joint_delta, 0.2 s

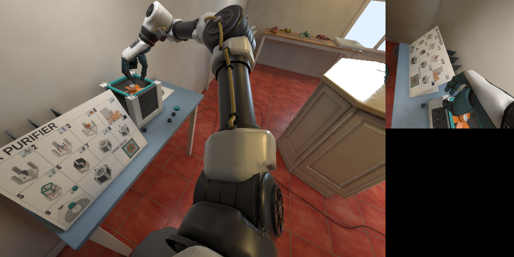R joints -29 123 56 -7 73 91, 502 -501 316, -1 0 -100, 64 76 0, 17, tips 15 31 124, 24 63 125, 6 63 125, -10 40 66, -22 39 60. Torso joints 269. Base. Head -64 42. Camera 76 -81 610, 26 -66 -70, -89 -44 9

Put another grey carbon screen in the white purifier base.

R499500499501501499501t500500500i499499500m500500500r500500500l500500499 B500499508 E501500
